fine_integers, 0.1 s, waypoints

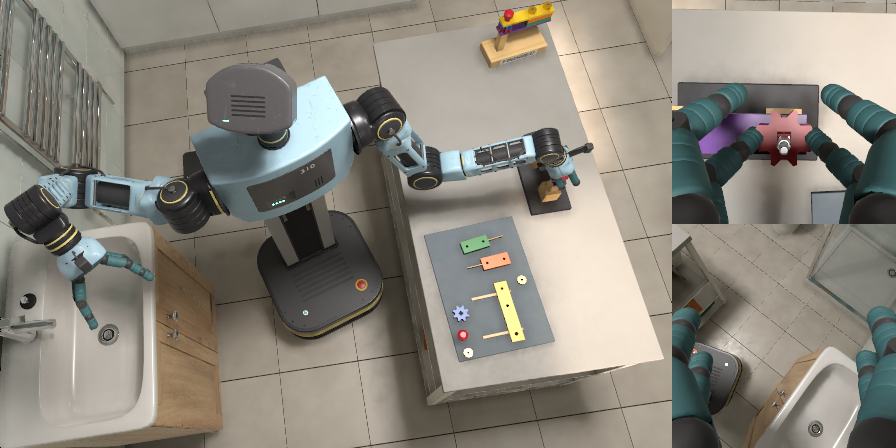R 220 -407 1356, 66 16 -73, 34 -93 10, 112, tips 19 -66 131, 19 66 131, -19 66 131, -19 -66 131. L 284 707 937, 15 47 -87, 95 -30 0, 50, tips 18 33 131, 19 -33 131, -19 -23 130, -19 23 130. Base. Camera 668 -76 2379, -35 10 -93, 44 90 -7
21960,-40681,135630,-28392,-5594,-11367,11170,1857,-6585,13116,1857,6568,13122,-1857,6568,13122,-1857,-6569,13122,28376,70692,93695,-22416,-16447,-5885,4996,1846,3300,13071,1857,-3316,13109,-1857,-2273,13041,-1857,2322,13009,0,0,0

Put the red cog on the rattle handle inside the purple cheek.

22022,-40712,135609,-28390,-5594,-11373,11170,1857,-6583,13116,1857,6567,13123,-1857,6567,13123,-1857,-6567,13123,28367,70704,92849,-22412,-16440,-5893,5076,1846,3294,13072,1857,-3355,13112,-1857,-1104,12671,-1857,1149,12644,13,-3,0
